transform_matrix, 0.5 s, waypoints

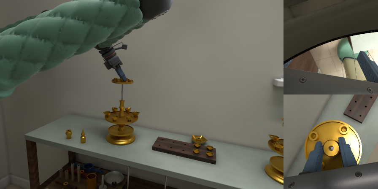R 735 -58 337, 51 -18 -84, -33 -95 0, 31. L 562 521 431, 0 0 -100, 0 -100 0, 110. Base. Camera 150 -852 500, 65 72 -24, 75 -66 6
right matrix: 0.794 -0.326 0.513 0.735 -0.273 -0.945 -0.179 -0.058 0.543 0.002 -0.840 0.337; gripper: 0.031
left matrix: 1.000 0.000 -0.003 0.562 0.000 -1.000 0.001 0.521 -0.003 -0.001 -1.000 0.431; gripper: 0.110
base: 0.000 0.000 0.000

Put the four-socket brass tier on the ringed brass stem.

right matrix: 0.794 -0.326 0.513 0.734 -0.272 -0.945 -0.179 -0.059 0.544 0.003 -0.839 0.290; gripper: 0.000
left matrix: 1.000 0.000 -0.002 0.561 0.000 -1.000 0.000 0.521 -0.002 0.000 -1.000 0.431
